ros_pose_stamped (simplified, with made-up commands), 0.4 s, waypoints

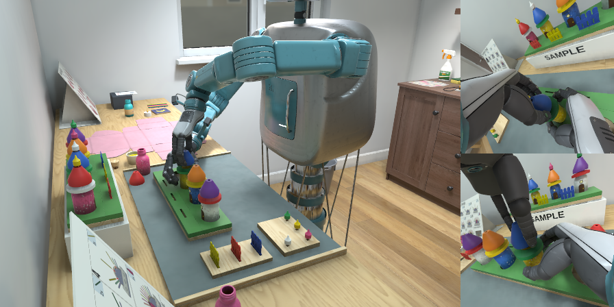R 494 84 62, 0 86 -50, 100 0 0, 50, tips 15 14 124, 21 79 126, 4 79 125. L 496 85 123, 1 3 -100, -65 -76 -3, 40, tips 16 -19 124, 20 -73 125, 4 -74 125. Base. Camera 753 1012 520, -37 -85 -37, -92 40 -1
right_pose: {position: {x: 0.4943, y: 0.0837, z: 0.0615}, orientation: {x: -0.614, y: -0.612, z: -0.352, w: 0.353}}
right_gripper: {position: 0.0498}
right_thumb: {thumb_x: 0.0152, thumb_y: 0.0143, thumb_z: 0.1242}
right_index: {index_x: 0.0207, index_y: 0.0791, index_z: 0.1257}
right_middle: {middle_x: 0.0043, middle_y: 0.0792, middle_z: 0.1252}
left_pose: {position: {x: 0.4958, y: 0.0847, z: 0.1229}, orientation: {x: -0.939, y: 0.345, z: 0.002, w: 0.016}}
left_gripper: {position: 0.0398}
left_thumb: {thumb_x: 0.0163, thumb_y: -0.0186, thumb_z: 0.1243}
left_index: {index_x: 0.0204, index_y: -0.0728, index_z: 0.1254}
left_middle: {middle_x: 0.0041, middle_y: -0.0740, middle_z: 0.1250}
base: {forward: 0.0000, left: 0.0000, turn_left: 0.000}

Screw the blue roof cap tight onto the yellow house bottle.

right_pose: {position: {x: 0.4943, y: 0.0838, z: 0.0617}, orientation: {x: -0.614, y: -0.612, z: -0.352, w: 0.353}}
right_gripper: {position: 0.0496}
right_thumb: {thumb_x: 0.0149, thumb_y: 0.0141, thumb_z: 0.1242}
right_index: {index_x: 0.0208, index_y: 0.0786, index_z: 0.1257}
right_middle: {middle_x: 0.0043, middle_y: 0.0790, middle_z: 0.1252}
left_pose: {position: {x: 0.4945, y: 0.0846, z: 0.1259}, orientation: {x: -0.938, y: 0.344, z: 0.001, w: 0.025}}
left_gripper: {position: 0.0252}
left_thumb: {thumb_x: 0.0164, thumb_y: -0.0371, thumb_z: 0.1208}
left_index: {index_x: 0.0204, index_y: -0.0604, index_z: 0.1229}
left_middle: {middle_x: 0.0051, middle_y: -0.0665, middle_z: 0.1230}
